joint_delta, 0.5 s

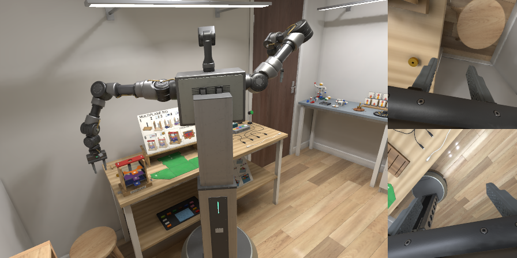R joints -19 133 23 109 -72 37 131, 426 -468 533, 0 0 -100, 0 -100 0, 110. L joints 114 76 127 88 29 7 134, 46 724 128, 0 0 -100, -51 86 0, 50. Torso joints 915. Base. Camera -1141 64 840, 93 3 -37, 0 -100 -8

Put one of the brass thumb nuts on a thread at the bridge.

R501500500501500500501500 L699549636544159465700500
